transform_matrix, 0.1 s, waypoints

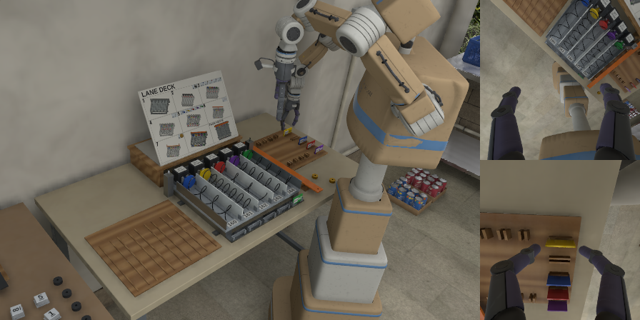R 251 -583 54, 0 0 -100, -71 -70 0, 63, tips 0 -40 146, 0 39 147. L 394 111 495, 0 0 -100, 0 -100 0, 126, tips 0 75 146, 0 -74 147. Base. Camera 531 1366 1105, -3 -84 -55, -100 -3 9
right matrix: 0.703 -0.711 0.002 0.251 -0.711 -0.703 0.001 -0.583 0.001 -0.002 -1.000 0.054; gripper: 0.063; thumb: 0.000 -0.040 0.146; index: 0.000 0.039 0.147
left matrix: 1.000 -0.001 -0.001 0.394 -0.001 -1.000 0.002 0.111 -0.001 -0.002 -1.000 0.495; gripper: 0.126; thumb: 0.000 0.075 0.146; index: 0.000 -0.074 0.147
base: 0.000 0.000 0.000

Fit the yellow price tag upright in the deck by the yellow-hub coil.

right matrix: 0.703 -0.711 0.003 0.249 -0.711 -0.703 0.001 -0.583 0.001 -0.003 -1.000 0.038; thumb: 0.000 -0.041 0.146
left matrix: 1.000 -0.001 -0.001 0.394 -0.001 -1.000 0.001 0.111 -0.001 -0.001 -1.000 0.495
base: 0.000 -0.001 0.000
